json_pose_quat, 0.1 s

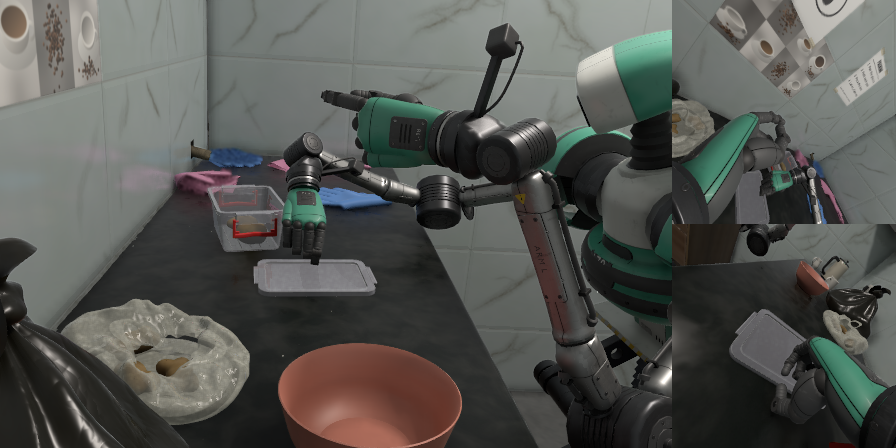R 619 -142 3, 0 12 -99, -3 99 12, 6, tips 17 28 107, 19 54 108, 6 43 74, -10 40 66, -21 39 60. L 567 117 316, 1 -100 -5, -100 -1 -2, 0, tips 32 -78 94, 29 -110 121, 5 -41 64, -10 -38 59, -22 -38 54. Camera 693 871 412, -11 -95 -31, -99 9 6
{"right": {"position": [0.619, -0.142, 0.003], "rotation": [0.001, 0.014, -0.998, -0.058], "gripper": 0.006, "thumb": [0.017, 0.028, 0.107], "index": [0.019, 0.054, 0.108], "middle": [0.006, 0.043, 0.074], "ring": [-0.010, 0.040, 0.066], "little": [-0.021, 0.039, 0.060]}, "left": {"position": [0.567, 0.117, 0.316], "rotation": [0.481, 0.511, -0.512, 0.496], "gripper": 0.000, "thumb": [0.032, -0.078, 0.094], "index": [0.029, -0.110, 0.121], "middle": [0.005, -0.041, 0.064], "ring": [-0.010, -0.038, 0.059], "little": [-0.022, -0.038, 0.054]}}

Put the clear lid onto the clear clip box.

{"right": {"position": [0.621, -0.145, 0.024], "rotation": [0.002, 0.000, -0.998, -0.057], "gripper": 0.000, "thumb": [0.018, 0.033, 0.105], "index": [0.020, 0.051, 0.106], "middle": [0.006, 0.043, 0.071], "ring": [-0.010, 0.040, 0.063], "little": [-0.021, 0.039, 0.057]}, "left": {"index": [0.028, -0.110, 0.122], "middle": [0.005, -0.041, 0.063], "ring": [-0.009, -0.038, 0.059]}}
